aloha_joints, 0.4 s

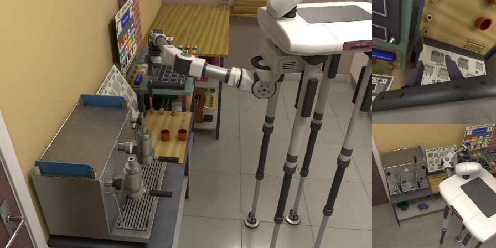R joints 14 101 96 67 90 91 82, 713 -454 271, 20 8 -98, -30 95 1, 49. Torso joints 665. Base. Camera 782 1364 1211, -12 -81 -57, -99 15 0
[0.248, 1.757, 1.671, 1.166, 1.568, 1.595, 1.431, 0.44, 0.665, 0.000, 0.000, 0.000]

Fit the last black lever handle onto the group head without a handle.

[0.388, 1.691, 1.707, 0.983, 1.602, 1.545, 1.505, 0.44, 0.665, 0.000, 0.000, 0.000]
